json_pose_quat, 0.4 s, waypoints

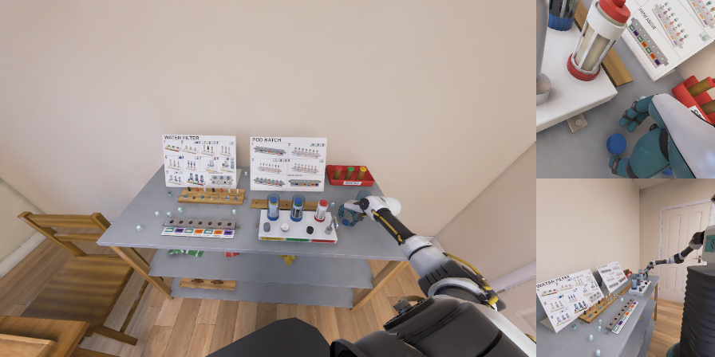R 414 -578 26, 0 0 -100, 100 7 0, 42, tips 15 19 124, 24 76 125, 6 76 126, -10 41 66, -21 39 59. Base. Head -22 40. Camera 69 -39 723, 71 -29 -64, -38 -93 0
{"arm": {"position": [0.414, -0.578, 0.026], "rotation": [0.001, -0.680, -0.733, 0.001], "gripper": 0.042, "thumb": [0.015, 0.019, 0.124], "index": [0.024, 0.076, 0.125], "middle": [0.006, 0.076, 0.126], "ring": [-0.010, 0.041, 0.066], "little": [-0.021, 0.039, 0.059]}, "base": [0.000, 0.000, 0.000], "head": [-0.386, 0.698]}

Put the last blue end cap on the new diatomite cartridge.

{"arm": {"position": [0.413, -0.578, 0.016], "rotation": [0.000, -0.681, -0.733, 0.001], "gripper": 0.043, "thumb": [0.015, 0.018, 0.125], "index": [0.024, 0.075, 0.125], "middle": [0.006, 0.076, 0.125], "little": [-0.022, 0.039, 0.060]}, "head": [-0.387, 0.698]}
